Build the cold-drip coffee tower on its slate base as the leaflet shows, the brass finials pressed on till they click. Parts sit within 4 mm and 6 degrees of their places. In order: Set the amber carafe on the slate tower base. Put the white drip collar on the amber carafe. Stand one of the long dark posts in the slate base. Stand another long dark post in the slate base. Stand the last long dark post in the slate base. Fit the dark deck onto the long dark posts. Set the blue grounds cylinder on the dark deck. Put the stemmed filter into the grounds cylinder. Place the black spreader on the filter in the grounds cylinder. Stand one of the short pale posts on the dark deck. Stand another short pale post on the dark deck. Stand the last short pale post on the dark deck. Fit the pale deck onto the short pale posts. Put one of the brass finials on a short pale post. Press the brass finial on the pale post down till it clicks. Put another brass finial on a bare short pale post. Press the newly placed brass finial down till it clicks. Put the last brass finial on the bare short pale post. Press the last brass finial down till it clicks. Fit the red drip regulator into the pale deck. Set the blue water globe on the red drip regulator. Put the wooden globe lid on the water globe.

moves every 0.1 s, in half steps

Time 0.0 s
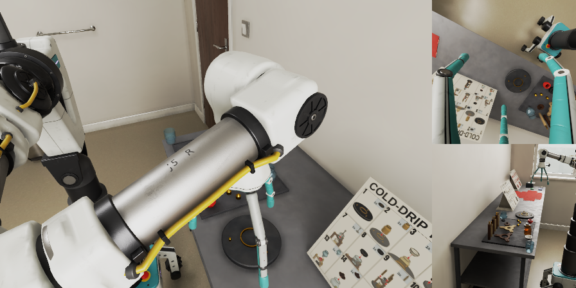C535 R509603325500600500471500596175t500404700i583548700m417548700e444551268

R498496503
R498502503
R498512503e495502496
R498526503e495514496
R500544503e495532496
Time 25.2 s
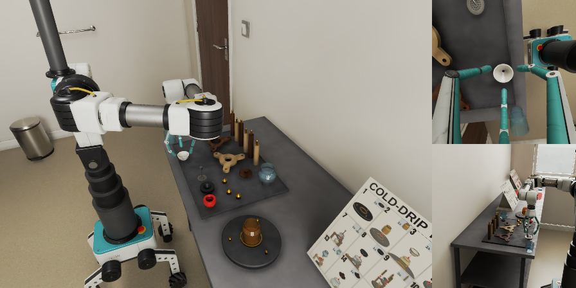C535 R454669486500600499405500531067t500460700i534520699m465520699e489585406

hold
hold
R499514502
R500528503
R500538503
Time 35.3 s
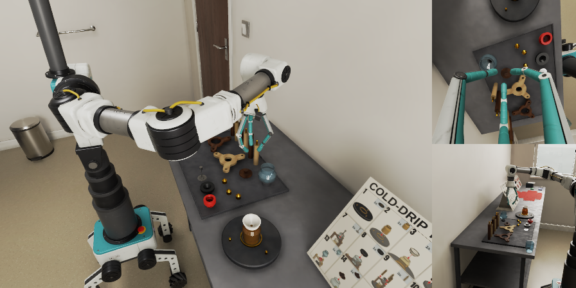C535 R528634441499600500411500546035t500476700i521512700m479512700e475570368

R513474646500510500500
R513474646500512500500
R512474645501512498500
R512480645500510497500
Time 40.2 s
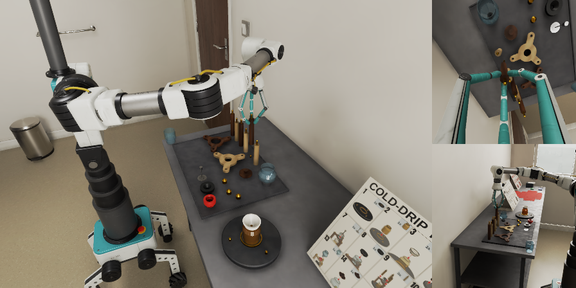C535 R533630482500600500416500554016t500487699i513508699m487507699e488566405

R495374441
R495394410
R495426381
R494450364
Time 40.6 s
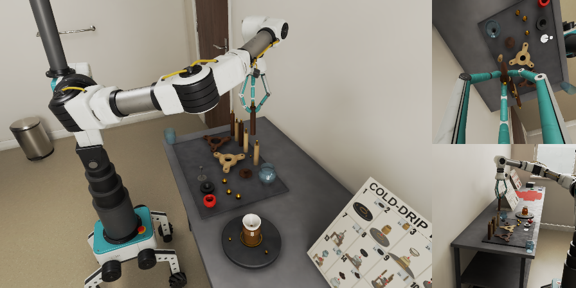C535 R532613471501600500416500554016t500487699i513508699m487507699e485559397

R493474356
R493490353
R493504353
R493510353i476488489m523487489
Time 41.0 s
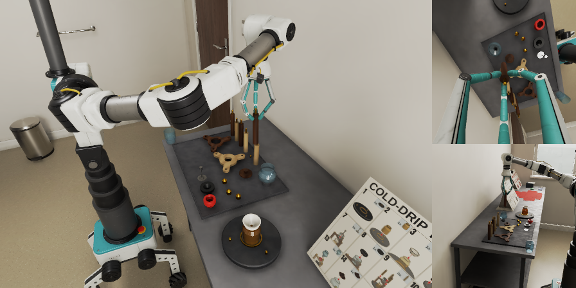C535 R532611449501600501416500554016t500487699i513508699m487507699e479561380

R493516353e450520398
R493518353e444522401
R493520353499500502500e442520407
R493520353
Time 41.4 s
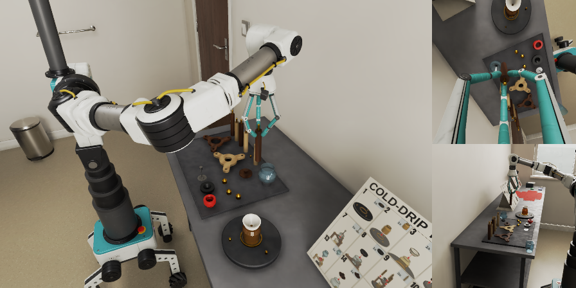C535 R532614426500600500416500554016t500487699i513508699m487507699e471564364

R493518353
R493520353
R493520353t500515495m524488490
R493520353
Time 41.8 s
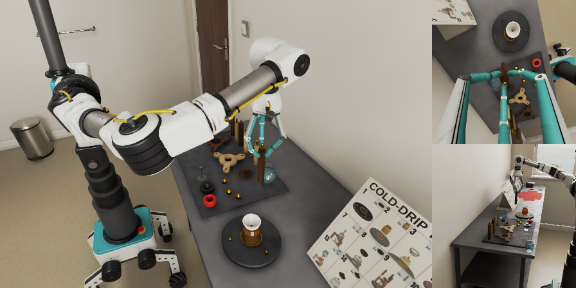C535 R531617403500600500416500554016t500487699i513508699m487507699e462567352

R493518353
R494520351
R494526354
R493536359
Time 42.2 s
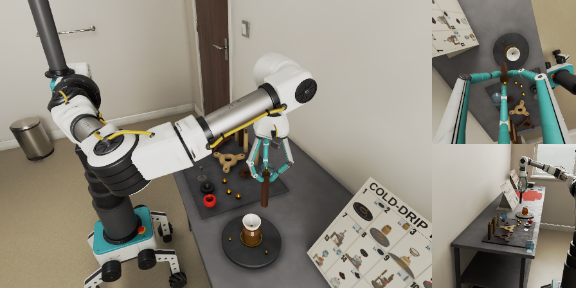C535 R531621380500600500416500554016t500487699i513508699m487508699e453571343

R493554377
R494572398
R495586434
R495592465
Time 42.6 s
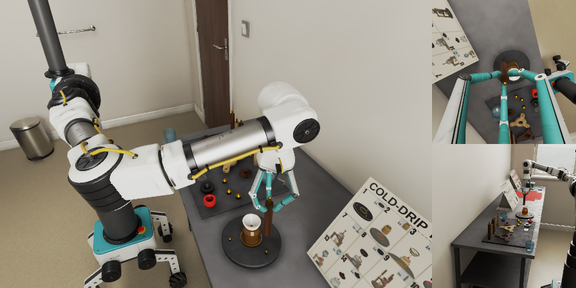C535 R531631363499600500416499554016t500487699i513508699m487508699e446575338

R497580487
R496560499498500499500
R496538502
R496522502
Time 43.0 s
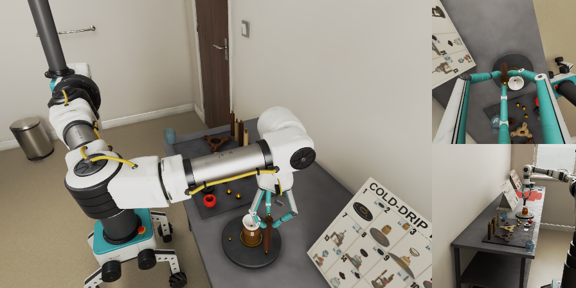C535 R531642361500600500416500554016t500487699i513508699m487508699e445577337

hold
hold
hold
R497498500
hold
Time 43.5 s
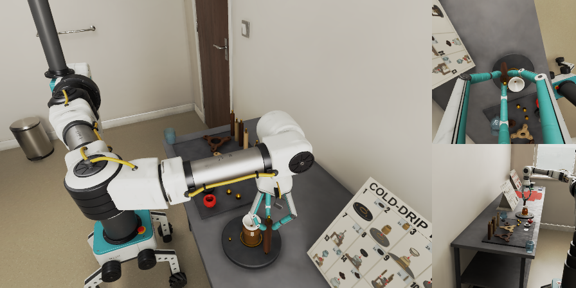C535 R531644361500600500416500554016t500487699i513508699m487508699e444577337

hold
R499498502502500501500
R500500500503500503500
R502504501m525489489
R500508500503500503500
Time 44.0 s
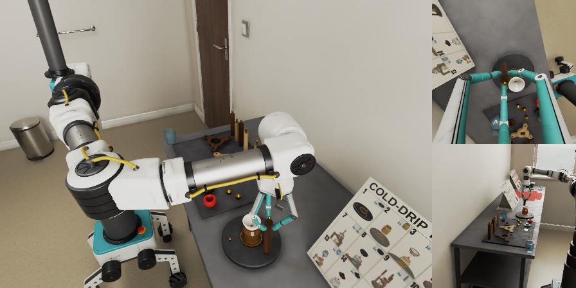C535 R531644361499600501416499554016t500487699i513508699m487508699e445577337

R499512502
R499512502
R499512502
R499512502
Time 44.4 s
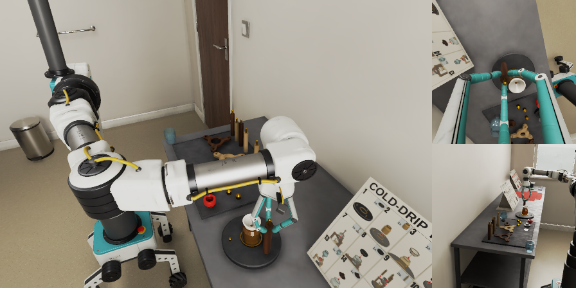C535 R531647361498600502416498554016t500487699i513508699m487508699e445578337

R496512502
R496514502
R496512502
hold
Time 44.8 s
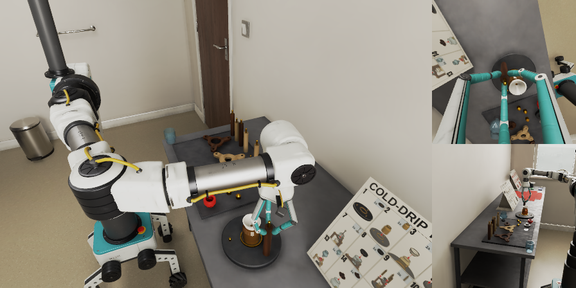C535 R531649361498600502416498554016t500487699i513508699m487508699e445578337

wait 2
Rt500509498i483492494m516492494
Rt500502500i496498499m504498499
Rt500499500i501500500m499500500
Rt500499499i501501500m499501500
